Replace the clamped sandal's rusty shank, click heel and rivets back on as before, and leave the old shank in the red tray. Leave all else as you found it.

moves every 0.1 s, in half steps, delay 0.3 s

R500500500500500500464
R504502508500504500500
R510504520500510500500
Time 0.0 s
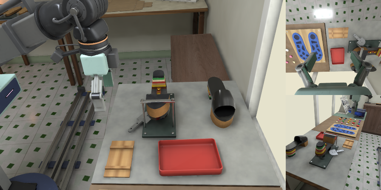C535 R470585377500600500507500600096e448537385

R521510543500522500500
R533516567500536500500
R543520589500550500500
R549524601500556500500
R550526607500560500500
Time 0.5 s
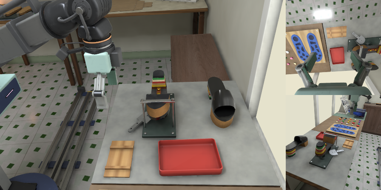C535 R472586382500600500515500599095e449537387

R549526609501560498500
R549528609501560498500
R549528609501560498500
R548530610500562500500
R548530610501562498500
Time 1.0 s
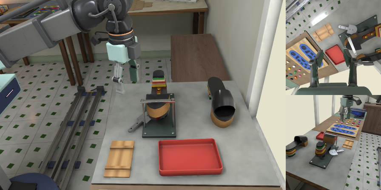C535 R483591404500600499555501583060e458542406

R545532611503562500500
R543532609503562500500
R543532609500562500500
R543534609500562500500
R543532607500560500500
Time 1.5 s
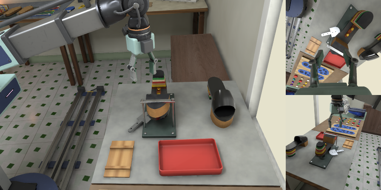C535 R493598428500600500587500549060e468547426

R539532601501558498500
R533528587501548498500
R522520564501536498500
R513512537501522498500
R505506516
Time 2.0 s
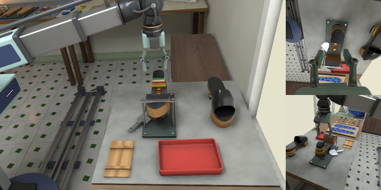C535 R503606452500600499600500505060e478553447

hold
hold
hold
hold
hold
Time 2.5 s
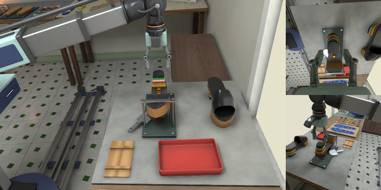C535 R505608458500600500600500492060e481555454

hold
R500512500
R500524500
R499534502
R500534503500498500500
R500528503
R500520500
R500510500
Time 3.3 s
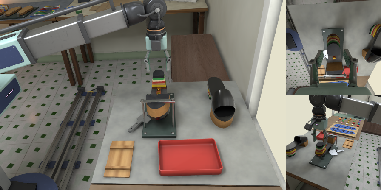C535 R505612458500600500600500492060e481558454

hold
hold
R500500500500500500470
hold
hold
hold
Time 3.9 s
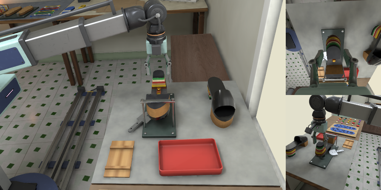C535 R505615459500600500600500493060e481562454

hold
hold
hold
hold
R500490500
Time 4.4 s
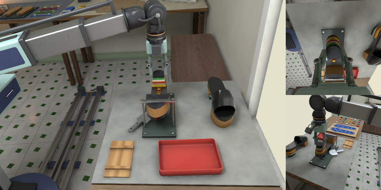C535 R505615459500600500600500493041e481562454

R500480500
R500468500
R502454501
R512462501
R528472503
R554488505
R581512505
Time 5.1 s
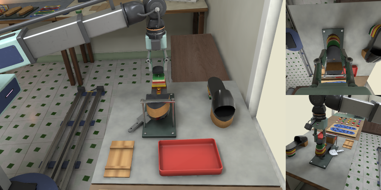C535 R505610459500600500600500493041e481558454

R598536498
R603550489
R589572484
R571592485
R543608492
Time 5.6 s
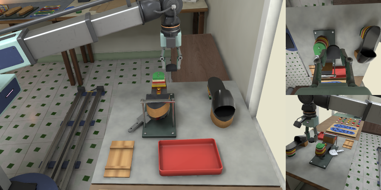C535 R520611459500600500600500493041e493557455

R522614497500500500500
R508616499
R506610499
R504586501
R504560501
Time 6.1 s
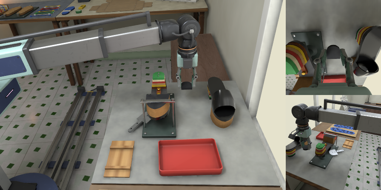C535 R532632457500600500600500493041e508574453

R502536501
R500522500
R500512500
hold
hold
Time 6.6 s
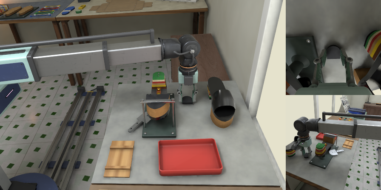C535 R533648457500600500600500493041e509590453

R500502500500500500513
hold
hold
hold
hold
hold
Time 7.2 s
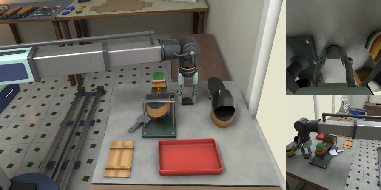C535 R533649457500600500600500493047e508591453

R500498500
R500488500
R500476500
R500456500
R500438500500500500518
R500412500
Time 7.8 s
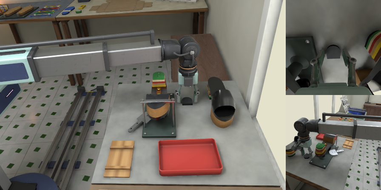C535 R533648457500600500600500493054e508591453

R499392502
R493380502
R485380504
R459392502
R432408502
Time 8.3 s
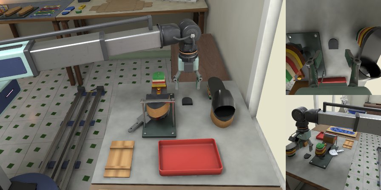C535 R533631457500600500600500493072e508578453

R406432502
R392454504
R395486507
R411512506
R442536504
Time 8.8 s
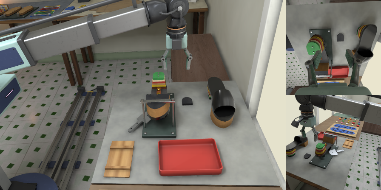C535 R520610458500600500600500493072e498558454

R470550503
R490558500
R497558500
R500558500
R500558500
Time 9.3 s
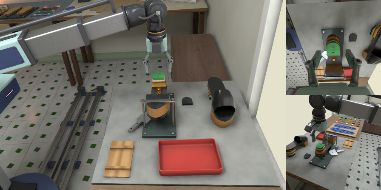C535 R505615459500600500600500493072e481560454

R500548500
R500532500
hold
hold
hold
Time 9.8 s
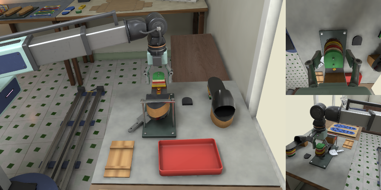C535 R505627459500600500600500493072e481571454

R500500500500500500472
hold
hold
hold
R500498500
R500486500
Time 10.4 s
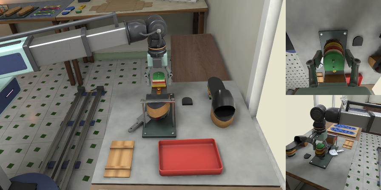C535 R505628459500600500600500493059e481573454

R500470500
R500444500
R500426500
R500412500
R494410501
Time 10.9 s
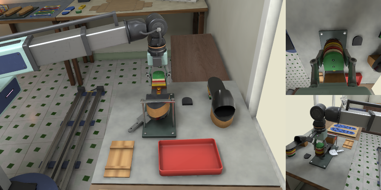C535 R505626459500600500600500493055e481571454

R475428507
R452454514
R428492514
R416526510
R417558498
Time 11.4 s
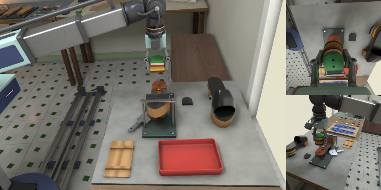C535 R504608459500600500600500493055e480556455

R426578492
R442592491
R452598494
R460604500
R465606504
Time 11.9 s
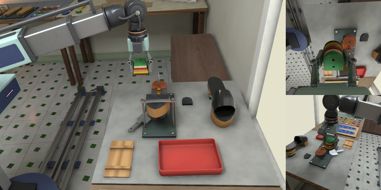C535 R487614460500600500600500493055e463562455

R469602505
R472596504
R480574503
R486550502
R494528501
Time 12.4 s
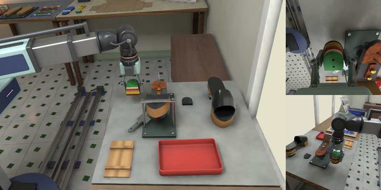C535 R478637460500600500600500493055e454581455

R497520500
hold
R500504500
hold
hold
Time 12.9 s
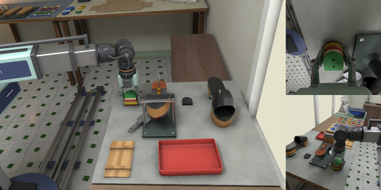C535 R475649461500600500600500493055e451591455

R500500500500500500513
hold
hold
hold
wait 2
R500492500
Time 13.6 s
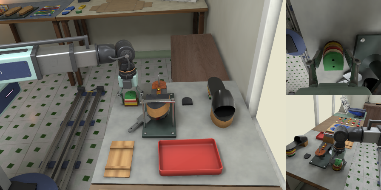C535 R475650461500600500600500493068e451591455

R500478500
R500456500
R500430500
R499418494501504498500
R499416482504508495500
R497438460504518491460
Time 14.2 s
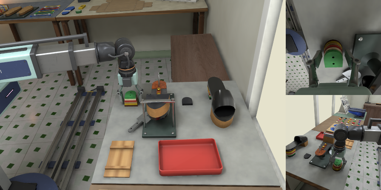C535 R475646461500600500600500493068e451588455

R497468440508526486460
R495496426510534483460
R495510419513536482463
R494514418513538482500
R496516418516536482500
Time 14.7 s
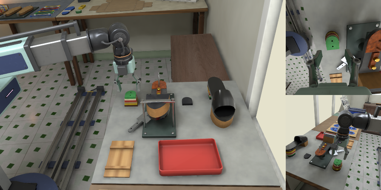C535 R475631455505600502599496484062e448576449

R497516420516536482500
R500516423518536483500
R504516428519536484500
R511516436519536484500
R513516445518532486500
